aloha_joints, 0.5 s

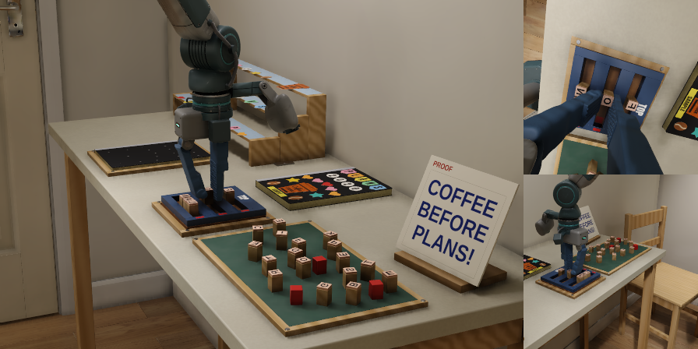R joints -14 62 76 0 41 123, 672 154 32, 0 0 -100, 94 -33 0, 15. Torso joints 266. Camera -233 -922 502, 66 69 -30, 73 -69 0
[-0.237, 1.091, 1.323, -0.006, 0.723, 2.150, 0.16, 0.266]

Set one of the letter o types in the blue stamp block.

[-0.238, 1.099, 1.318, -0.008, 0.722, 2.152, 0.33, 0.266]
